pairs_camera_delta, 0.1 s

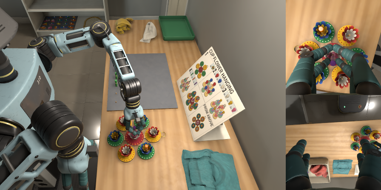R -157 195 509, -3 65 76, -2 -76 65, 112, tips 19 -66 131, 19 66 131, -19 66 131, -19 -66 131. L -35 160 879, 5 86 50, -96 18 -20, 0, tips 19 5 130, 19 -8 131, -19 -13 131, -19 12 132. Base. Camera 881, 3 -65 -76

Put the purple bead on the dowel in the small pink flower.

R: position x=+0 y=+0 z=+0 rotation rx=+0.0 ry=+0.0 rz=+0.0 index index_x=+0 index_y=+0 index_z=+0 middle middle_x=+0 middle_y=+0 middle_z=+0 ring ring_x=+0 ring_y=+0 ring_z=+0 | L: position x=-1 y=+8 z=+10 thumb thumb_x=+0 thumb_y=-2 thumb_z=-1 index index_x=+0 index_y=+4 index_z=-2 middle middle_x=+0 middle_y=+6 middle_z=-2 ring ring_x=+0 ring_y=-6 ring_z=-2 | base forward=+0 left=+0 turn_left=+0.0
